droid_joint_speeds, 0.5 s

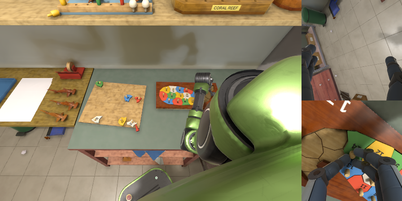R joints 48 11 95 -23 -74 -144, 383 -624 41, 0 1 -100, -9 100 1, 3, tips 0 -11 146, 12 12 147, -12 7 146. L joints 85 -12 113 0 -108 -64, 188 526 2, 59 14 -80, -72 -36 -60, 126, tips 0 75 145, 12 -74 147, -12 -74 147. Torso joints 625. Base. Head -32 56. Camera 92 -38 819, 47 -30 -83, -53 -85 0

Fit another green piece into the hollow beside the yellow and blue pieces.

[0.00, 0.00, 0.01, 0.01, 0.00, -0.02, 0.89, 0.000, -0.020, 0.003, 0.000, 0.023, 0.004, 0.000, 0.010, 0.000, 0.00, 0.00, 0.00, 0.00, 0.00, 0.00, 0.00, 0.000, 0.000, 0.000, 0.000, 0.000, 0.000, 0.000, 0.000, 0.000, 0.000, 0.000, 0.000, 0.000, 0.00, 0.00]
